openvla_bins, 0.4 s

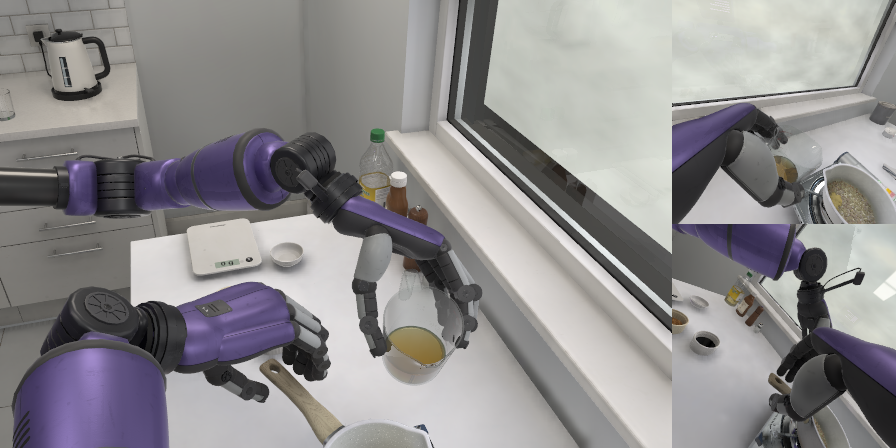R -95 231 946, 31 70 64, 70 -63 35, 44, tips 26 47 217, 37 117 219, 7 117 219, -22 118 213, -48 121 191. L 128 176 949, 10 99 -12, -99 9 -7, 102, tips 26 -18 218, 36 -146 220, 7 -147 220, -22 -143 213, -48 -144 191. Camera 934, 0 -83 -55

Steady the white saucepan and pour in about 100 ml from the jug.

128 128 128 128 128 128 67 128 128 128 128 128 128 128 128 128 128 128 128 128 128 128 119 143 111 159 165 156 132 128 128 128 128 128 128 128 128 128 128 128 128 128 128 128
